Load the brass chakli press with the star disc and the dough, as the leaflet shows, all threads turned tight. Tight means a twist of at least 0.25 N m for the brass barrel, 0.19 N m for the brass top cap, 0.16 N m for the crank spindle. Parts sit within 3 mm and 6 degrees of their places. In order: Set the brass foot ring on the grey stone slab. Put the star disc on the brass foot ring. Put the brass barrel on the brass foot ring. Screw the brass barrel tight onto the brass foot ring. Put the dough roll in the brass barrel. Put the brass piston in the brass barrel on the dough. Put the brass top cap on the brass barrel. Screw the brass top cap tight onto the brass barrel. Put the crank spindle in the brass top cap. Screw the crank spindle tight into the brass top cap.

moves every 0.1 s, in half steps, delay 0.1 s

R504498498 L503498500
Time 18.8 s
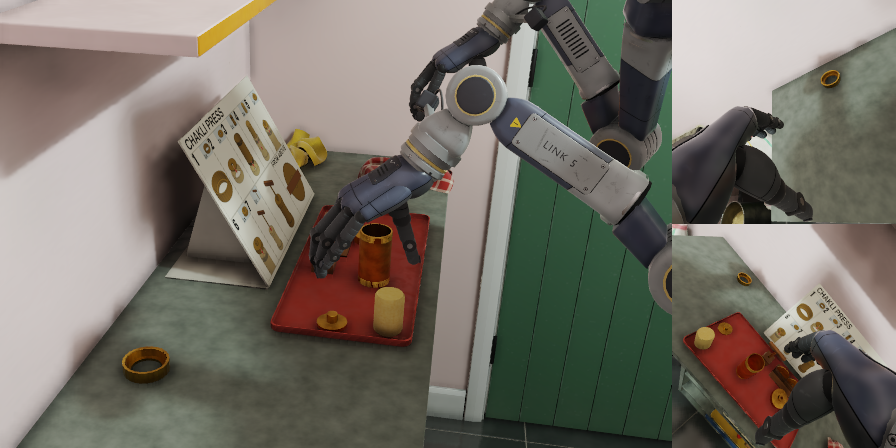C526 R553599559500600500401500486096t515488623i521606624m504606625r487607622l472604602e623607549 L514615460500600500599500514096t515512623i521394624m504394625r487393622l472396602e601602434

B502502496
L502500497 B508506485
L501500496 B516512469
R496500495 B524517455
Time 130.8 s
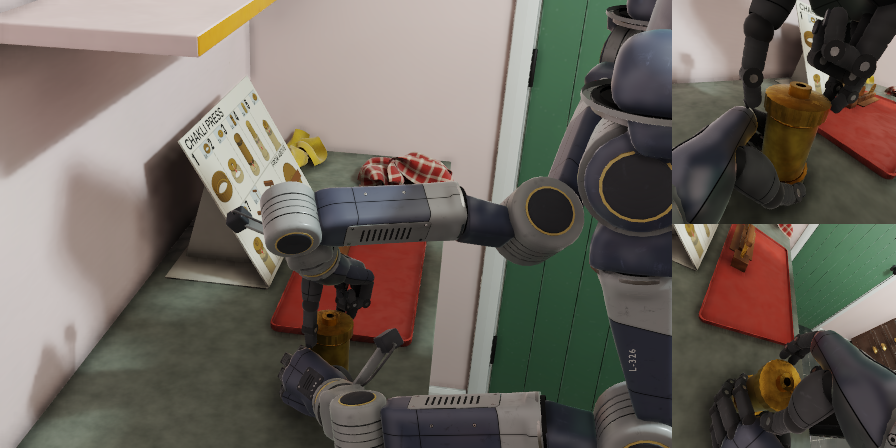C526 R503650478500600500553500585074t515502624i524591625m506591626r490541562l478540557e566604463 L504673478527561574584523451058t515491624i521419625m504415625r487419622l473420609e585638408

R504490501500446500500r500500502
R504494501500416500500r500500502
R504498501500400500500r500500502l501500501
R502498501500396500500
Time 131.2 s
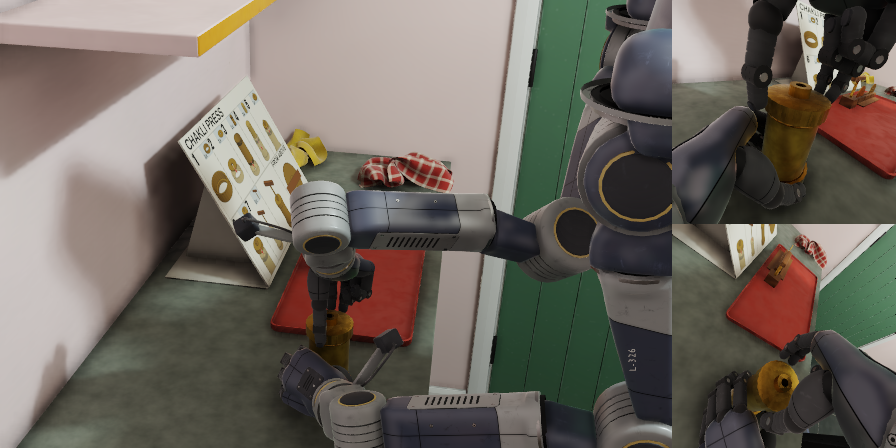C526 R503649478500600499517501599074t515502624i524591625m506591626r490541564l478540559e575610462 L504673478527561574584523451058t515491624i521419625m504415625r487419622l473420609e585638408

R502500501500394500500r500499501l501499501e575566540
R503500502500394500500
R503498502499396502500
R502498501499396502500
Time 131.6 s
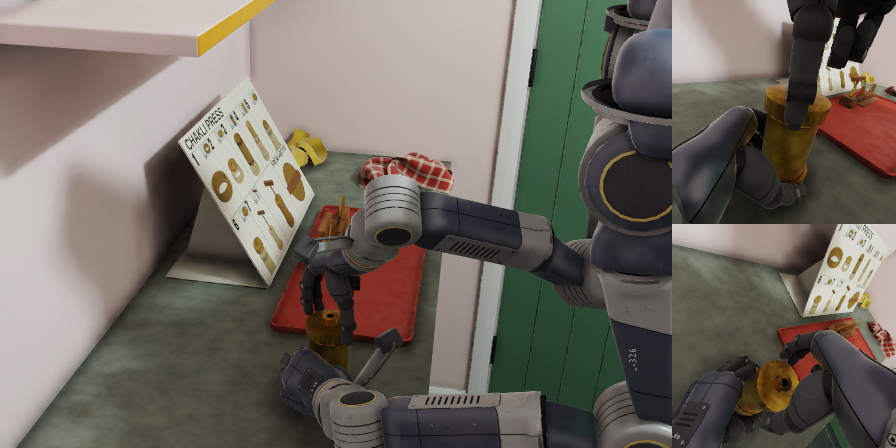C526 R503649478501600499434501575074t515502624i524591625m506591626r490540566l479539560e594628474 L504673478527561574584523451058t515491624i521419625m504415625r487419622l473420609e585638408

R502498501502396501500
R503498502502396501500
R503500502500396500500
R502500501498396499500e477504521
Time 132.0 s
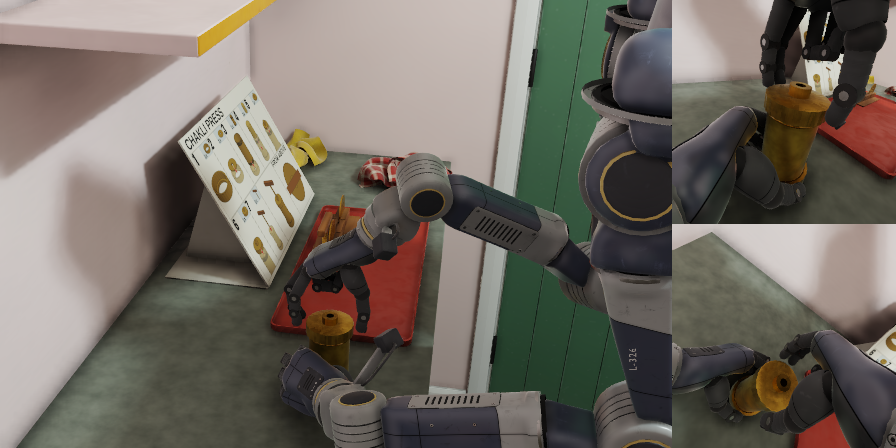C526 R503649478500600500401500516074t515502624i524591625m506591626r490540566l479539560e597633484 L504673479527561574584523451058t515491624i521419625m504415625r487419622l473420609e585638408

R502500501498396499500
R503500500498394499500
R501500498497394500500e425476497
R500498500497394500500
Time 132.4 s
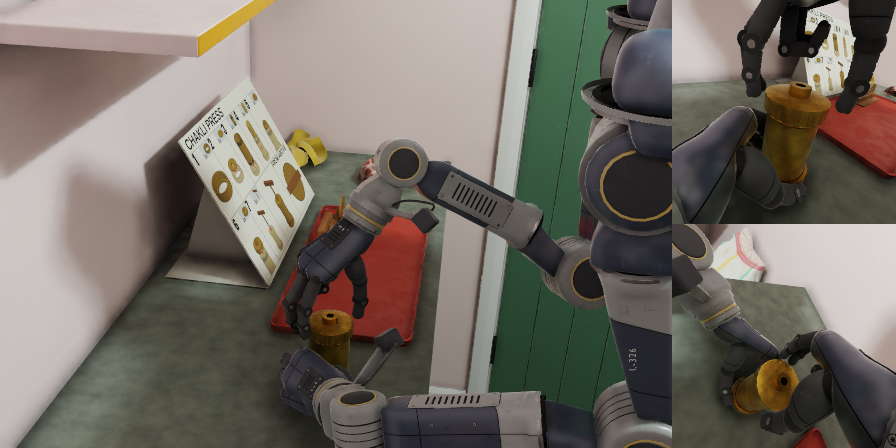C526 R503649478501600501419501441074t515502624i524591625m506591626r490540566l479539560e589633488 L504673479527561574584523451058t515491624i521419625m504415625r487419622l473420609e585638408

R502498501499394502500
R502498501500396500500
R502498501500416500500
R502498501499442502500e454472508
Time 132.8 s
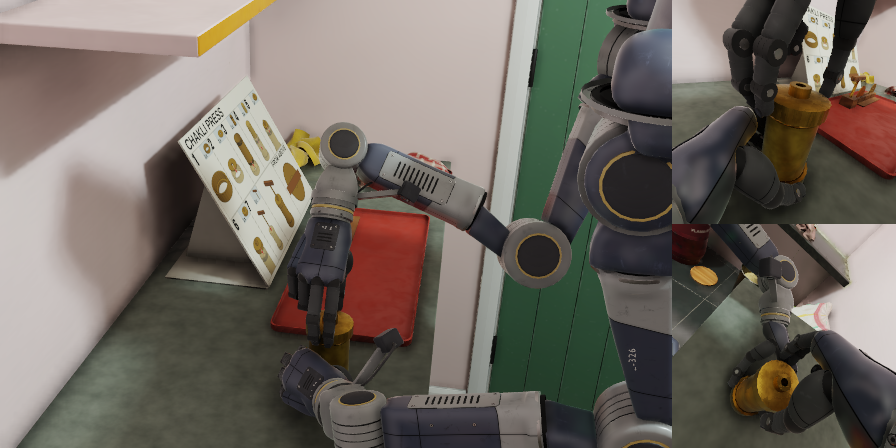C526 R503649478501600500486500401074t515502624i524591625m506591626r490540566l479539560e571626490 L504673479527561574584523451058t515491624i521419625m504415625r487419622l473420609e585638408

R503500502499456502500
R502498501500460500500e471488533
R501498498500460500500e471494566
R503500500500456500500e469490579
